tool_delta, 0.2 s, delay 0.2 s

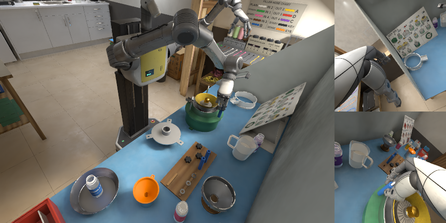R 338 519 673, 3 100 -3, -46 -1 -89, 8, tips 16 38 134, 26 62 135, 7 62 135, -11 47 60. L 510 268 1191, 0 100 0, -74 0 67, 104, tips 9 10 133, 25 -112 135, 7 -113 135, -11 -113 131. Base. Camera 1464, 4 65 76, 100 -7 0

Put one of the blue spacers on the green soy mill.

R500500504500500500492t497512496i499493498m500496499r500500500 L500500500500500500500 B500500500
